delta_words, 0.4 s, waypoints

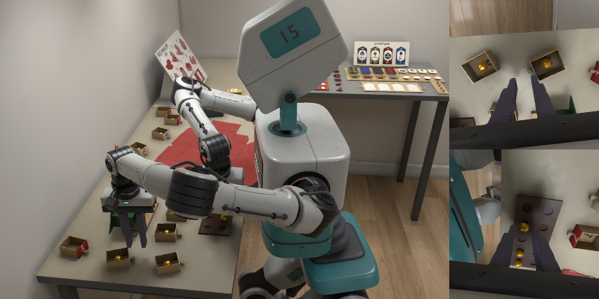R -27 794 1006, 4 97 25, -99 0 14, 31. L -260 789 869, 0 100 1, -100 0 5, 28. Base. Camera 1649, -1 50 86, 100 3 0

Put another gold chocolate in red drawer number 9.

R right 1 down 32 away 9 tipaway 0 B500500500
